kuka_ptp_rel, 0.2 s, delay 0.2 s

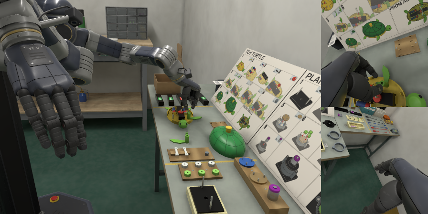R joints -31 81 55 105 -65 -97 -35, 494 -316 245, 0 0 -100, 89 -45 0, 96, tips 15 -12 123, 21 106 124, 4 106 125, -13 107 122, -28 104 102. L joints 45 70 -81 82 32 -91 82, 588 312 59, 0 0 -100, -66 -76 0, 6, tips 15 -31 124, 15 -63 126, 7 -42 71, -10 -40 64, -22 -39 58. Torso joints 495. Camera 755 -599 436, -28 88 -38, 95 32 3

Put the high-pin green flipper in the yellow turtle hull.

L: PTP_REL {A1 -0.56, A2 1.31, A3 1.42, A4 0.92, A5 1.29, A6 -0.88, A7 -1.97}
L: GRIP(10.8)
L: SET_thumb({thumb_x -0.1, thumb_y 1.4, thumb_z 0.0})
L: SET_index({index_x 0.1, index_y -1.7, index_z 0.0})
